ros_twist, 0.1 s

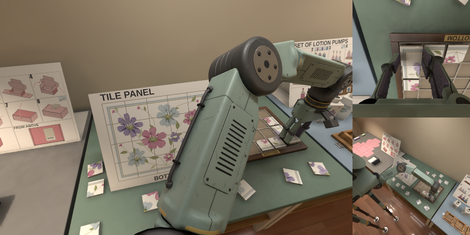R 536 -543 49, -1 0 -100, 0 100 0, 47. Base. Camera 237 -19 514, 72 -17 -68, -23 -97 0

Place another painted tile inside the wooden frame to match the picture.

twist: {linear: {x: 0.002, y: -0.001, z: -0.013}, angular: {x: 0.00, y: 0.00, z: 0.00}}
gripper: {position: 0.044}
cmd_vel: {linear: {x: 0.000, y: 0.000}, angular: {z: 0.00}}
